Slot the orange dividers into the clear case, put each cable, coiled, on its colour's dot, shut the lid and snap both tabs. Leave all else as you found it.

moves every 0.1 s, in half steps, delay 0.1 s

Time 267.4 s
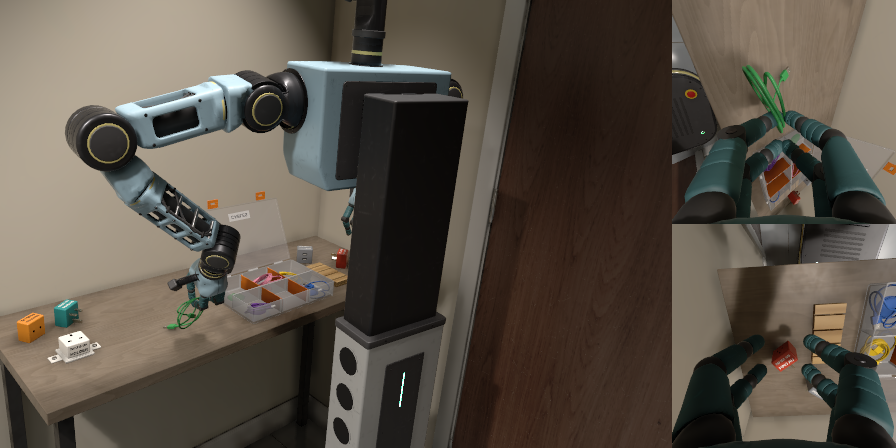C519 R531643650500600500426500433040t519472631i519528631m481528631r481472631e564605583 L439647538472580554445441559000t518507633i519491633m481492631r481504631e413548475

L498470515481498485500
Li500518491m500514493
L501498499t501489495i500514494m500510495r500490495
Lt501492496i500511496m500507497r500493497
hold
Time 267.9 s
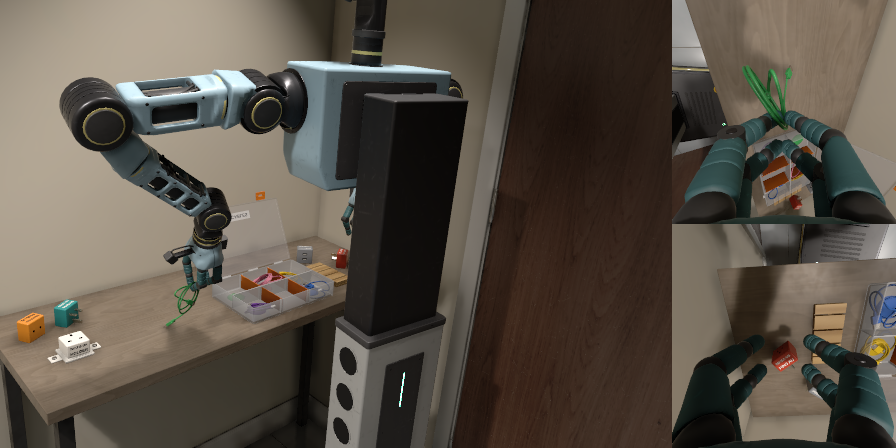C519 R531643650500600500426500433040t519472631i519528631m481528631r481472631e564605583 L437641541480589540438457566000t518507633i519491633m481492631r481504631e412541475

Lm500507497
hold
hold
hold
hold
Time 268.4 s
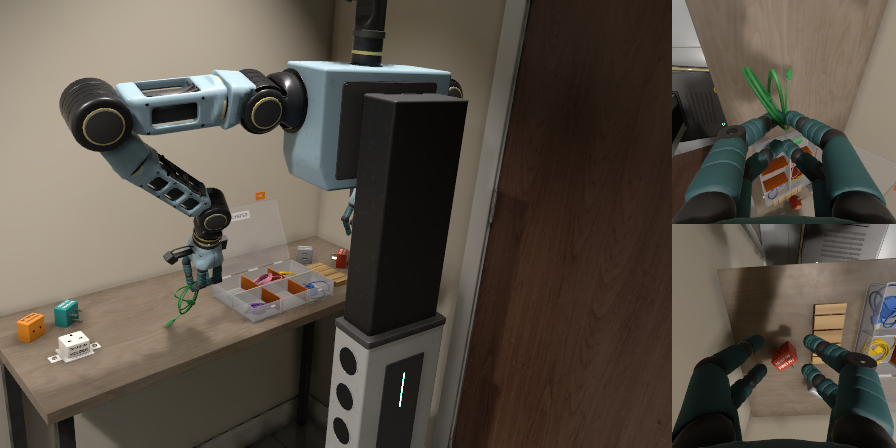C519 R531643650500600500426500433040t519472631i519528631m481528631r481472631e564605583 L437641541480589540438457566000t518508633i519491633m481492631r481504632e412541475

L497500506490498495500
L494498514481496491500
L489494521472494484500
L487492525468492483500
L486492526467492481500
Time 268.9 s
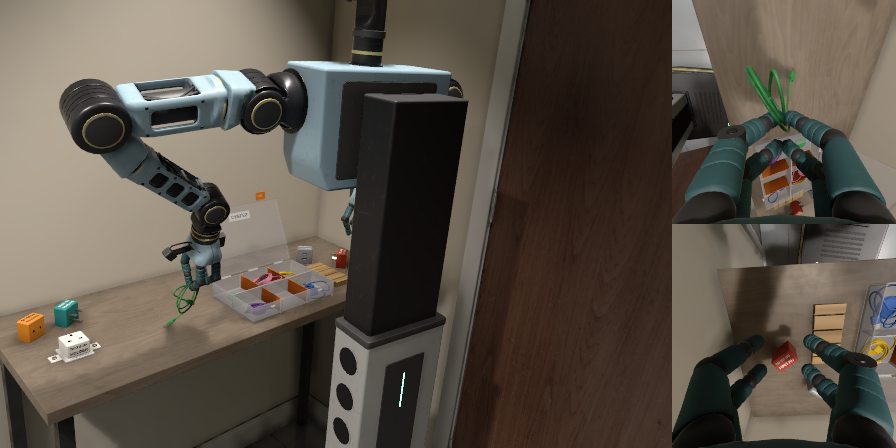C519 R531643650500600500426500433040t519472631i519528631m481528631r481472631e564605583 L436641543485594530435468568000t518508633i519491633m481492631r481504632e411543476

L487486531467494481500
L484462544468496483500
L481434560470496484500
L483422564474498486500
L487428555479500489500t501490496i500512495m500508496r500491496
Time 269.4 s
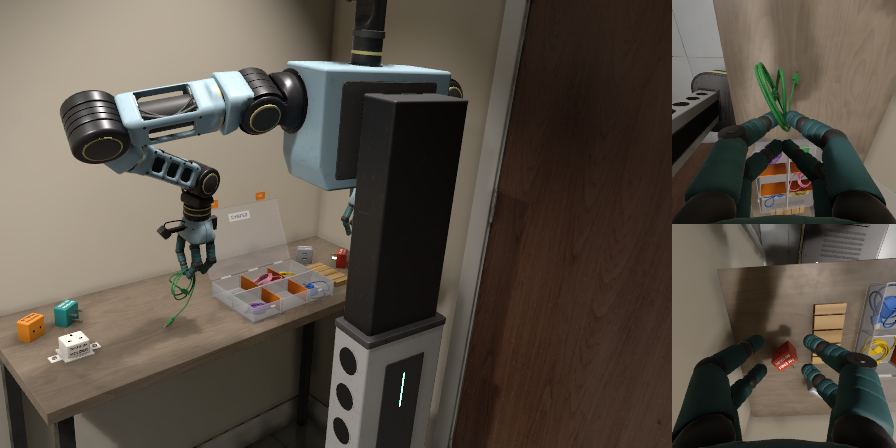C519 R531643650500600500426500433040t519472631i519528631m481528631r481472631e564605583 L432636550494599510430489570000t518508633i519491633m481492631r481504632e409548482

L493452534486500494500t501489495i500513494m500510495r500490495e486510535
L498474515t501488495i500515493m500511495r500489494
Li500516493m500512495r500488494
L503498500500500500500t501490496i500512495m500508497r500492496
Lt501491497i500510496m500507498r500493497
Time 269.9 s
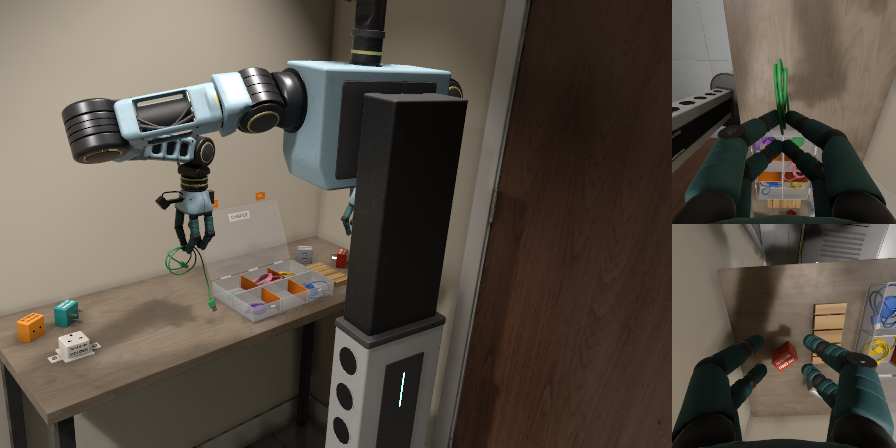C519 R531643650500600500426500433040t519472631i519528631m481528631r481472631e564605583 L430626557499600499429500570000t518508633i519492633m481492631r481504631e406551488

Lm500507497
hold
hold
Li500511495
hold
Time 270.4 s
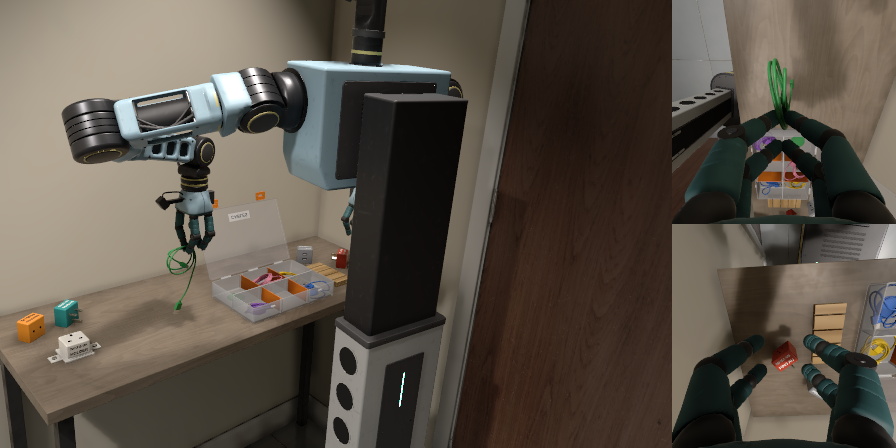C519 R531643650500600500426500433040t519472631i519528631m481528631r481472631e564605583 L430626558500600500429500571000t518507633i519491633m481492631r481504632e406551488

hold
hold
hold
hold
hold
